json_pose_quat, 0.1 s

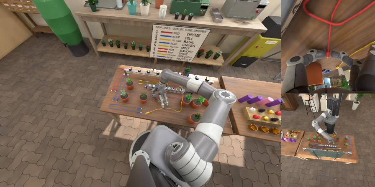R 421 307 10, -41 -4 -91, -31 -93 18, 15, tips 0 -21 158, 30 125 157, 0 17 160, -30 125 157. Base. Head 35 61. Camera -6 195 860, 40 28 -87, 57 -82 0
{"arm": {"position": [0.421, 0.307, 0.010], "rotation": [0.056, 0.962, -0.173, -0.202], "gripper": 0.015, "thumb": [0.000, -0.021, 0.158], "index": [0.030, 0.125, 0.157], "middle": [0.000, 0.017, 0.160], "ring": [-0.030, 0.125, 0.157]}, "base": [0.000, 0.000, 0.000], "head": [0.612, 1.061]}

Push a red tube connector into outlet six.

{"arm": {"gripper": 0.008, "thumb": [0.000, -0.018, 0.158], "middle": [0.000, 0.012, 0.160]}}
